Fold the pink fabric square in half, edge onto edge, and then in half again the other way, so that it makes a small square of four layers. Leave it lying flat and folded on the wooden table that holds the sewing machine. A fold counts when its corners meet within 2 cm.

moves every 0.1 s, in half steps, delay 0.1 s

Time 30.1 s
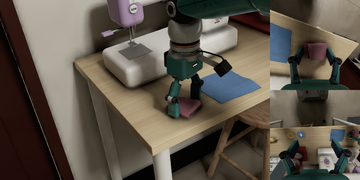C533 R597559416500600500413500452096e659504380 L515616398495600494431493428072e559539345

hold
hold
hold
L499500498498500501494
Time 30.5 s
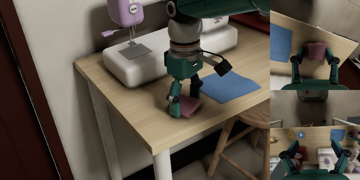C533 R597559416500600500413500452096e659504380 L515616398495600495431493428065e559539344

hold
L500500497497500502493
L500498497
L499498496495500504495
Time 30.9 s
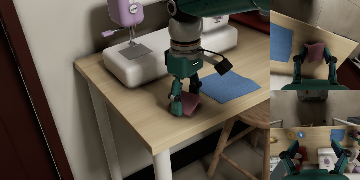C533 R597559416500600500413500452096e659504380 L515615398495600495431492428054e559539345

L498498497496500505500
L499498498
L500498500497500502500
L500498500497500502500
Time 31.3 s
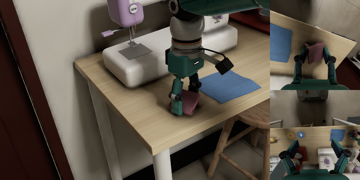C533 R597559416500600500413500452096e659504380 L515615398493599493431490428051e559539345

hold
L502498499
hold
hold
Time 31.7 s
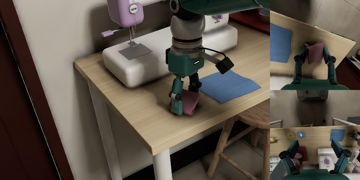C533 R597559416500600500413500452096e659504380 L515615398492599492431489429050e560539346

L500500500502500499495
L499500498503500498490
L499500498505500496500
L499500498504500495490
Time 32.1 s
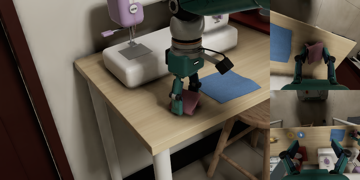C533 R597559416500600500413500452096e659504380 L515615398493600493431491428045e559539345

L498502497504500495497
L498500497503500498500
hold
L499500498500500500500
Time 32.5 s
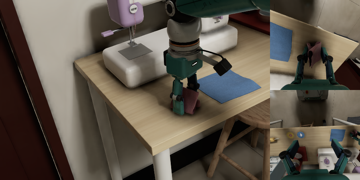C533 R597559416500600500413500452096e659504380 L515615398496600496430495428038e558538344

hold
hold
L500496497502500499500
L500492497502500499497
L499486498502500499496
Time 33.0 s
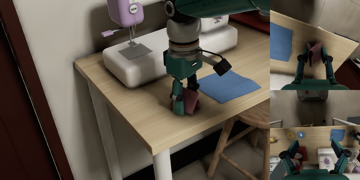C533 R597559416500600500413500452096e659504380 L515615398497600497430496428038e558538344

L500482500500500500505
L499480498500500500490
L499480496500500500496
L496480495
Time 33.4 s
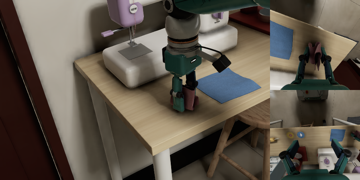C533 R597559416500600500413500452096e659504380 L515612398497600497430496428028e558537343

L495480494500500500503
L495482494
L496486495
L499492496
